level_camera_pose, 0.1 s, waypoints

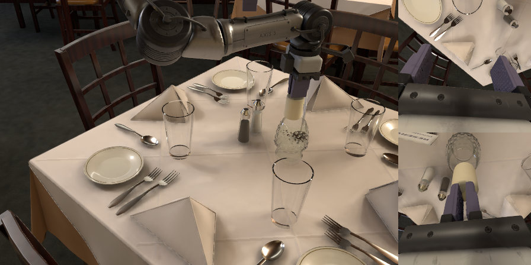R 239 457 826, -1 100 0, 15 0 -99, 9. L 137 320 1099, 0 100 0, -3 0 -100, 94. Camera 1429, 0 58 82, 100 0 0
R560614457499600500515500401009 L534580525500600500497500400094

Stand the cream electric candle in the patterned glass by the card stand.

R562616457499600500514500401006
